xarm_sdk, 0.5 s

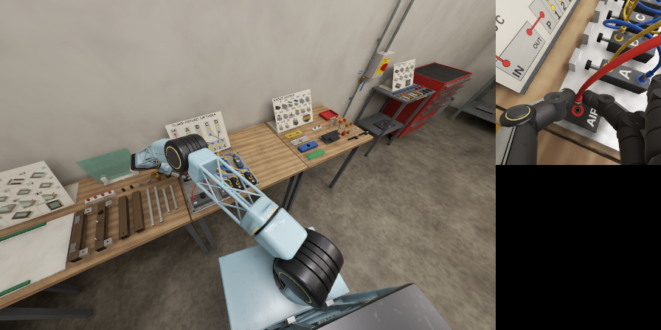R 849 380 980, 36 -60 -72, -86 -50 -1, 6, tips 0 -15 175, 30 103 173, 0 13 177, -30 95 176. Base. Head -17 49. Camera 15 181 1835, 63 -20 -75, -30 -96 0
arm.set_servo_cartesian([849.2, 380.2, 980.0, -178.9, -44.1, -60.7])
arm.set_gripper_position(31)
arm.move_thumb(0.0, -15.4, 175.0)
arm.move_index(30.3, 103.1, 173.3)
arm.move_middle(0.0, 13.4, 177.3)
arm.move_ring(-30.3, 94.8, 176.5)
base.move(0.0, 0.0, 0.0)
head.move(-17.2, 48.7)

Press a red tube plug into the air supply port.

arm.set_servo_cartesian([845.8, 386.0, 958.1, -179.3, -44.4, -60.3])
arm.set_gripper_position(0)
arm.move_thumb(0.0, 7.1, 164.3)
arm.move_index(30.3, 108.5, 169.5)
arm.move_middle(0.0, -20.5, 158.5)
arm.move_ring(-30.3, 94.5, 176.6)
head.move(-17.1, 48.7)
